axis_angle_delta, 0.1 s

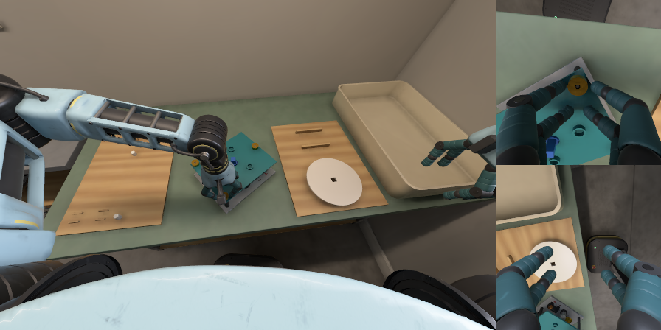R 315 -422 1038, 0 -1 -100, -100 -1 0, 63, tips 19 -40 131, 19 40 131, -19 40 131, -19 -40 131. L 330 86 897, 0 1 -100, -25 97 1, 31, tips 19 23 131, 19 -24 131, -19 -14 128, -19 15 129. Base. Camera 123 2 1351, 55 2 -84, 4 -100 0

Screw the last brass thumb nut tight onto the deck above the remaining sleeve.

right position: 0.0 0.0 0.0; gripper: 6.4; thumb: 0.0 -0.1 0.0; index: 0.0 0.0 0.0; middle: 0.0 0.1 0.1; ring: 0.0 0.0 0.0
left position: -0.1 0.0 0.0; rotation: 0.05 -0.21 0.98 1.1; gripper: 3.2; thumb: 0.0 0.1 0.0; index: 0.0 0.0 0.0; middle: 0.0 -0.8 0.2; ring: 0.0 0.7 0.2
